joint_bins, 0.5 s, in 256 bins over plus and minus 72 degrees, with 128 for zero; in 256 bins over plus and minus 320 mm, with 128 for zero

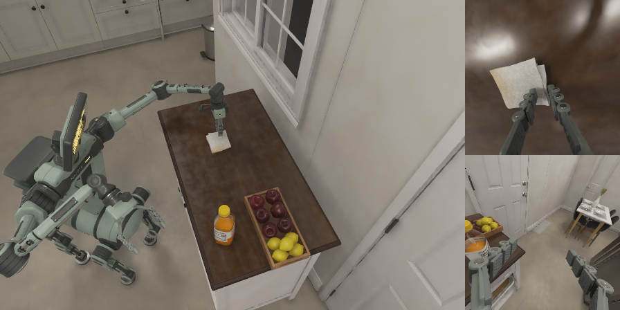R joints 134 43 -94 104 -113 92 72, 628 -223 1208, 84 -27 -47, -31 -95 0, 100. L joints 98 69 -75 77 92 -108 49, 552 488 939, 7 -8 -99, -62 78 -10, 25. Torso joints 269. Camera 1017 -537 2226, -22 56 -80, 93 37 1

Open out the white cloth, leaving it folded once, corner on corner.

128 128 128 128 128 128 128 220 131 127 130 125 127 123 126 83 128
